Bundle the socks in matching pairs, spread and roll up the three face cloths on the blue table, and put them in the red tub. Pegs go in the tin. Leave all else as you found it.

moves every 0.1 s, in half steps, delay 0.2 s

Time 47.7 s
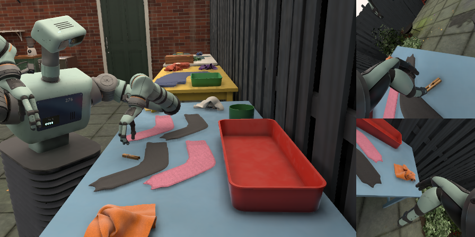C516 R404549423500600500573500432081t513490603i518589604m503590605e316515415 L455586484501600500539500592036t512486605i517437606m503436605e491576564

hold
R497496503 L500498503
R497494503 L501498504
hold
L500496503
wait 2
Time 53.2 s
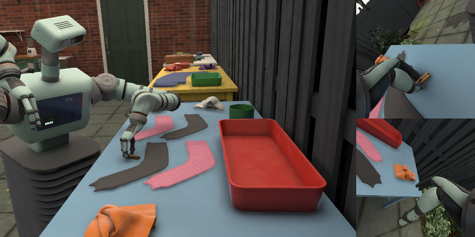C516 R404548423500600500573500432081t513490603i518589604m503590605e316515415 L454601484499600500543500590010t513474605i518452607m504450605e491573571

Lt501485496i500509497m500501498
Lt502483495i499512496m500503498
Lm500504498
hold
Li499511495
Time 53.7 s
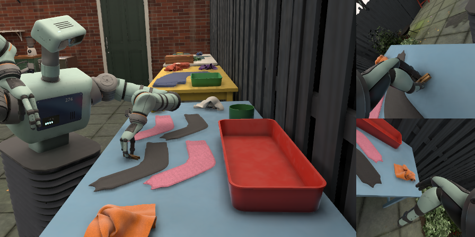C516 R404549423500600500573500432081t513490603i518589604m503590605e316515415 L455601484499600500543500590008t512473605i518454606m504451605e491573571

hold
hold
hold
hold
L499484501
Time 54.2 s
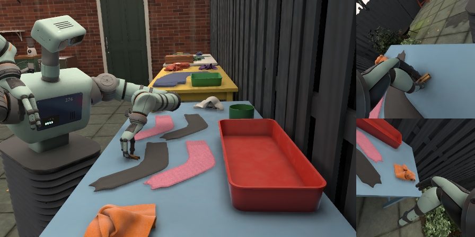C516 R404548423500600500573500432081t513490603i518589604m503590605e316515415 L455601484499600500543500590008t512473605i518454606m504451605e491573571

L500468503500498500500
L501454504500496497500
L501446507500494497500
L507444513499486499500
L516444518497478500500
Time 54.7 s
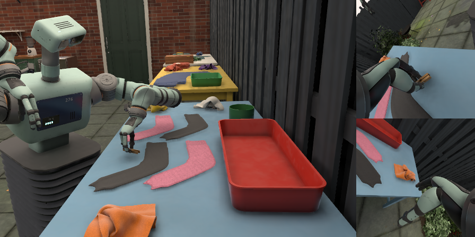C516 R404548423500600500573500432081t513490603i518589604m503590605e316515415 L455594485501600500541500591008t512473605i518454606m504451605e492569571

L526444528496472501500
L534446537496472501500
L545448545497472500500
L552452552497472500500t504485495
L558454558497470500500
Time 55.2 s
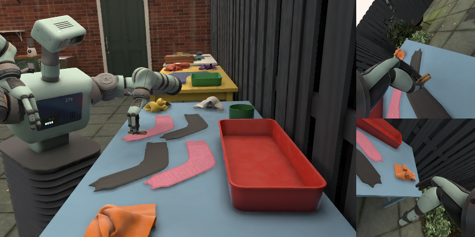C516 R404548423500600500573500432081t513490603i518589604m503590605e316515415 L462579492501600497520503598008t512473605i518454606m504451605e493556580

L564456561497470500500
L568460565497472500500
L571464568497472500500
L572468569497472500500
L572472569499472499500
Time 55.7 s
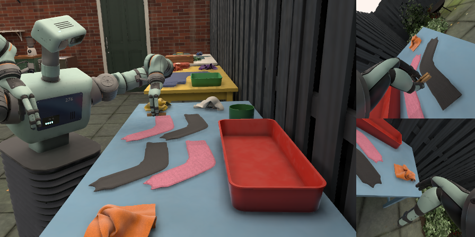C516 R404548423500600500573500432081t513490603i518589604m503590605e316515415 L480568508501600494492506599008t513472605i518453606m504451605e483540604

L574474568499470499500
L575478569497470497500
L572486566497470497500
L569490563499470499500
L565494559497470497500
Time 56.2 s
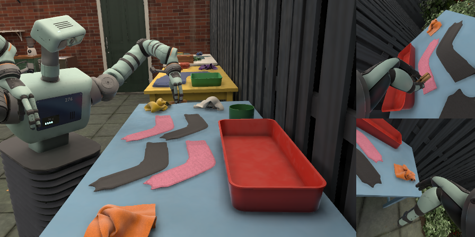C516 R404548423500600500573500432081t513490603i518589604m503590605e316515415 L501562526504600491465510593008t513472605i518453606m504451605e459514616

L562498556496470496500
L562498556497470494500
L565500556499470496500
L567502555499470496500
L567502555497470494500
